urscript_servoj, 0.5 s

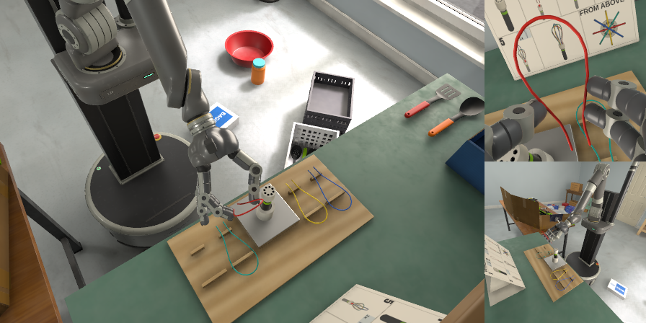R joints -19 20 -11 131 30 -33 110, 681 38 200, 84 -9 -54, -28 -92 -28, 38, tips 0 -32 175, 30 30 178, 0 30 178, -30 95 176. Torso joints 734. Base. Camera 930 -173 841, -43 36 -83, 62 78 2
servoj([-0.3270, 0.3439, -0.1859, 2.2909, 0.5293, -0.5781, 1.9153])
rq_move(191)
set_thumb([0.000, -0.032, 0.175])
set_index([0.030, 0.030, 0.178])
set_middle([0.000, 0.030, 0.178])
set_ring([-0.030, 0.095, 0.176])
set_torso([0.734])
set_base([0.000, 0.000, 0.0000])

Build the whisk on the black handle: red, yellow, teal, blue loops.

servoj([-0.4519, 0.4779, -0.1309, 2.3698, 0.8248, -1.2580, 2.1798])
rq_move(216)
set_thumb([0.000, -0.025, 0.174])
set_index([0.030, 0.024, 0.177])
set_middle([0.000, 0.024, 0.177])
set_ring([-0.030, 0.094, 0.176])
